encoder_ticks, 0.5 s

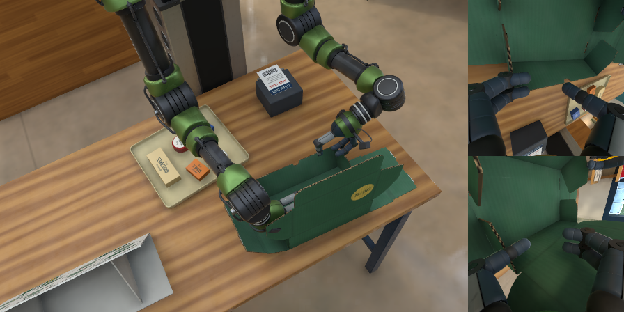R joints -6 13 83 10 -94 -80, 554 -46 100, 5 77 -64, 2 64 77, 45, tips 0 -31 130, 12 31 131, -12 31 131. L joints 10 -1 96 68 -104 89, 439 119 102, -2 -46 -89, -5 -88 47, 45, tips 0 32 130, 12 -29 130, -12 -31 131. Torso joints 690. Base. Camera 940 -318 1141, -51 17 -84, 46 88 -10
1982,2198,2995,2165,980,1134,45,0,-31,130,12,31,131,-12,31,131,2160,2034,3140,2824,867,3066,45,0,32,130,12,-29,130,-12,-31,131,690,0,0,2048

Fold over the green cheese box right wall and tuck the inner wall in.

1989,2198,2974,2184,996,1126,55,0,-43,132,12,31,131,-12,31,131,2126,2140,2999,2786,913,3041,45,0,32,129,12,-31,131,-12,-31,131,689,0,0,2048
